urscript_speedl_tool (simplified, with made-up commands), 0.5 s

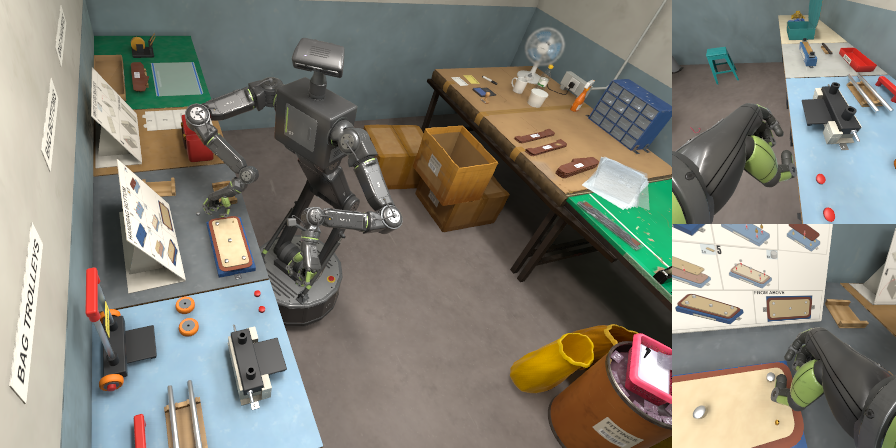R -302 1268 1259, -7 89 -46, -99 0 15, 14, tips 17 27 106, 17 67 108, 6 44 74, -10 40 66, -21 39 59. L 27 1159 891, -48 82 -32, -57 -1 82, 13, tips 18 -27 106, 17 -67 107, 6 -43 74, -10 -40 66, -21 -39 60. Base. Camera 1332, 10 70 71, 99 -15 0

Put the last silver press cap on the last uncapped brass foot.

right: speedl(in_tool([-0.114, 0.138, -0.053, -0.18, 0.00, 0.35]), a=5)
right: rq_move(219)
right: set_thumb([0.000, 0.000, 0.000])
right: set_index([0.000, 0.000, 0.000])
right: set_middle([0.000, 0.000, 0.000])
right: set_ring([0.000, 0.000, 0.000])
right: set_little([0.000, 0.000, 0.000])
left: speedl(in_tool([0.000, 0.001, 0.000, 0.00, 0.00, 0.00]), a=5)
left: rq_move(219)
left: set_thumb([0.000, 0.000, 0.000])
left: set_index([0.000, 0.000, 0.000])
left: set_middle([0.000, 0.000, 0.000])
left: set_ring([0.000, 0.000, 0.000])
left: set_little([0.000, 0.000, 0.000])
set_base([0.000, 0.000, 0.000])
